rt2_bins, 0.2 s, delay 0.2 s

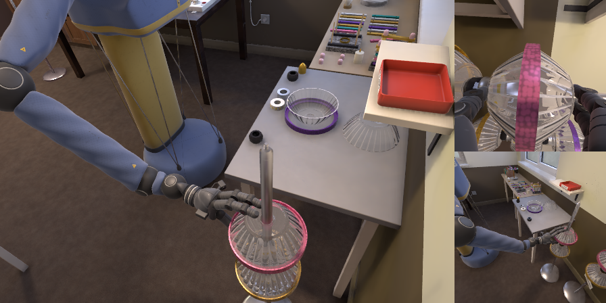R 874 -626 805, 100 1 -4, 4 1 100, 138, tips 0 -82 177, 15 78 179, -15 78 179. Base. Camera 1082 -972 1500, -42 56 -71, 85 51 -10

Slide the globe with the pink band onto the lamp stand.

0 128 128 128 128 128 128 10 128 125 128 128 131 128 128 131 128 128 128 128
